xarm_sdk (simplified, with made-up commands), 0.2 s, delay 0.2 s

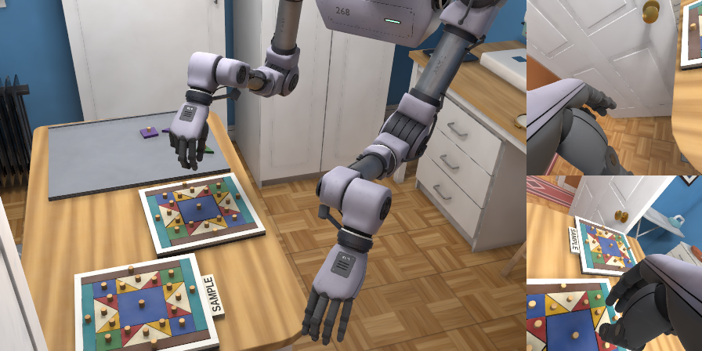R 392 -277 165, 0 0 -100, 98 19 0, 23, tips 15 28 125, 22 66 126, 5 66 125, -11 40 66, -27 38 59. L 594 186 104, 0 0 -100, -100 0 0, 96, tips 15 12 123, 26 -105 124, 5 -106 125, -16 -106 122, -40 -102 103. Base. Camera 1268 463 894, -70 -44 -56, -54 84 1
right.set_servo_cartesian([391.7, -276.9, 165.2, 179.9, 0.0, 100.9])
right.set_gripper_position(205)
right.move_thumb(14.7, 27.9, 124.5)
right.move_index(22.2, 66.2, 125.8)
right.move_middle(5.0, 65.9, 125.5)
right.move_ring(-11.3, 40.1, 65.7)
right.move_little(-27.1, 37.6, 59.2)
left.set_servo_cartesian([594.4, 185.8, 103.6, 180.0, 0.0, -90.0])
left.set_gripper_position(850)
left.move_thumb(15.0, 12.0, 123.1)
left.move_index(25.9, -105.4, 124.4)
left.move_middle(5.0, -106.2, 125.3)
left.move_ring(-16.1, -106.3, 121.7)
left.move_little(-39.7, -102.0, 103.2)
base.move(0.0, 0.0, 0.0)

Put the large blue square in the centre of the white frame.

right.set_servo_cartesian([391.8, -276.5, 166.7, 180.0, -0.1, 101.0])
right.set_gripper_position(209)
right.move_thumb(14.8, 27.3, 124.5)
right.move_index(22.5, 65.8, 125.8)
right.move_ring(-11.5, 40.2, 65.1)
right.move_little(-27.3, 37.5, 58.6)
base.move(-0.1, 0.2, 0.0)
